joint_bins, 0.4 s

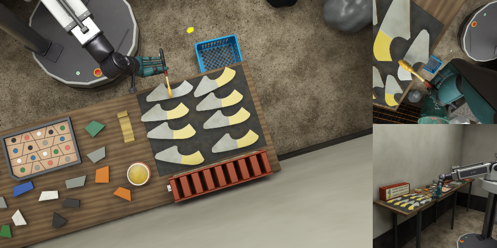R joints 25 73 36 36 -65 110, 617 -113 874, 75 57 -33, -35 -8 -93, 6, tips 15 37 122, 21 59 122, 4 56 123, -12 55 118, -28 55 107. Torso joints 698. Base. Camera 837 -358 2144, -4 8 -100, 90 44 0

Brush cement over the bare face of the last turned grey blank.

126 127 126 128 130 129 0 128 128 128 128 128 128 128 128 128 128 128 128 128 128 128 128 128 128 128
